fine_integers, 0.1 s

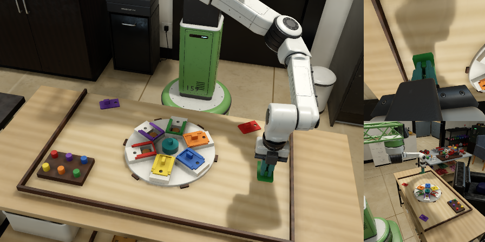R 743 352 110, 1 1 -100, 4 -100 -1, 11. Base. Camera 1524 223 986, -73 -14 -67, -21 98 3
74346,35209,11027,-31302,-570,-121,1081,0,0,0

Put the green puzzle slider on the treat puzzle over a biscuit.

70220,30043,11672,-31393,-437,-40,0,7,-6,0
